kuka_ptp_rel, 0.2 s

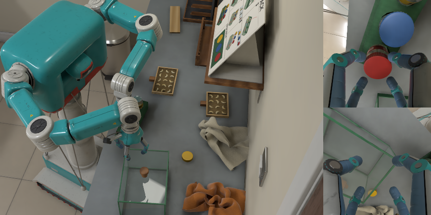R joints 90 50 -61 74 93 -105 -60, 547 -243 194, -1 0 -100, -25 97 0, 66, tips 0 -39 123, 40 0 123, 0 40 123, -40 0 123. L joints 106 13 -84 78 -76 81 163, 404 -81 97, -1 0 -100, 19 98 0, 51, tips 0 32 123, 32 0 123, 0 -32 123, -32 0 123. Torso joints 403. Base. Camera 1062 -912 1419, -33 56 -76, 86 51 0

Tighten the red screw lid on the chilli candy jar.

L: PTP_REL {A1 0.01, A2 -0.06, A3 0.00, A4 -0.08, A5 0.01, A6 0.02, A7 -0.02}
L: GRIP(43.9)
L: SET_thumb({thumb_x 0.0, thumb_y -3.4, thumb_z 0.0})
L: SET_index({index_x -3.0, index_y 0.0, index_z 0.0})
L: SET_middle({middle_x 0.0, middle_y 3.0, middle_z 0.0})
L: SET_ring({ring_x 3.0, ring_y 0.0, ring_z 0.0})
